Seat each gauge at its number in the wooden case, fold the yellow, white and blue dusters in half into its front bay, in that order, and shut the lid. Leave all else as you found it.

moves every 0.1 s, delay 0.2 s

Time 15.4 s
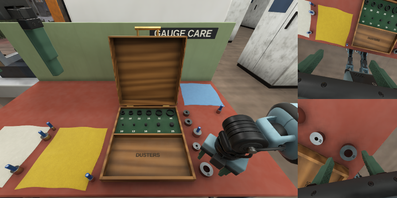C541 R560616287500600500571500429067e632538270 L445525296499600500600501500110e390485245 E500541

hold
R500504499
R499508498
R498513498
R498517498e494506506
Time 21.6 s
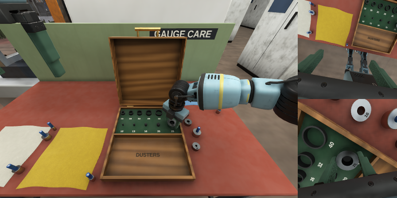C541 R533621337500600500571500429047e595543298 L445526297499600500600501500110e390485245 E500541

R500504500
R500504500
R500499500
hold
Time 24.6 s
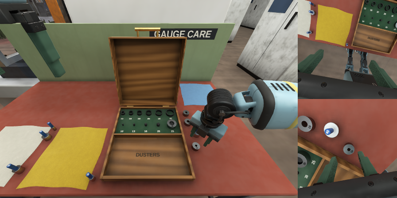C541 R557616310500600500571500429050e624538279 L445526297500600500600500500110e390485246 E500541

R500525500
R500516500
R500508500
hold
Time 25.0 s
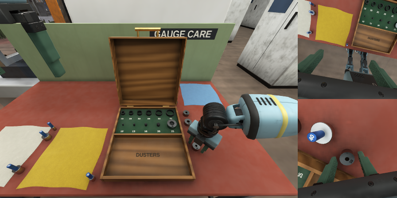C541 R558627309500600500571500429050e623543281 L445526297499600500600501500110e390485245 E500541

R500500500
hold
R500500500500500500460
R500500500500500500460
R500500500500500500460
R500500500500500500467
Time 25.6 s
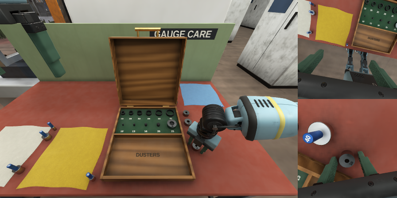C541 R558628310500600500571500429040e623544281 L445526297499600500600501500110e390485246 E500541

hold
hold
R500490500
R499479500
R496466501
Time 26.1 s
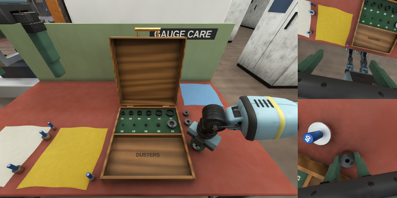C541 R558628310500600500571500429032e623544281 L445526297499600500600501500110e390485245 E500541

R490461501
R475470503500502500500e483484513
R461485504500504500500e469489524
R455495505500505500500e463494527
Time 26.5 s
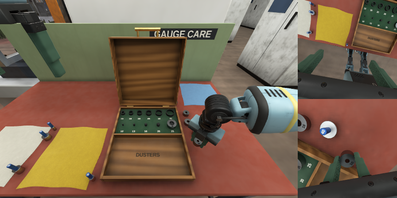C541 R554613310500600500571500429032e621536282 L445526297499600500600501500110e390485246 E500541

R453499505500504500500
R453502504500504500500
R454501505501504500500
R454501505501504501500
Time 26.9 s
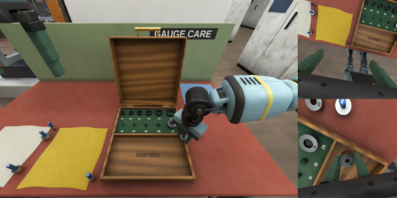C541 R537611311501600500566499425032e608535291 L445526296499600500600501500110e390485245 E500541

R453501505500504501500e457501515
R453501504500504500500
R454501504500504500500
R454502505500504501500
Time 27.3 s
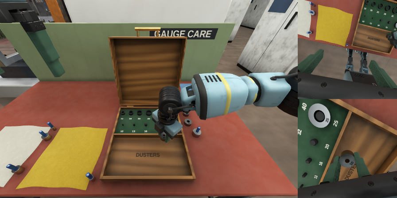C541 R517612313500600500562500421032e589536299 L445526296499600500600501500110e390485245 E500541

R454501505501504501500
R454501504501504500500
R454501504500504500500
R456501504500504500500
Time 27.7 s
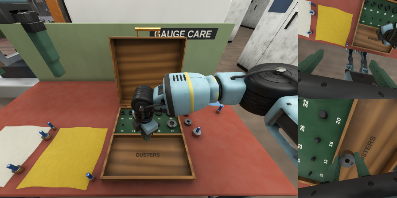C541 R494613315500600500556500417032e565539302 L445526297499600500600501500110e390485245 E500541

R461501504501504500500
R471500503
R481500502500501501500
R491500501500501501500
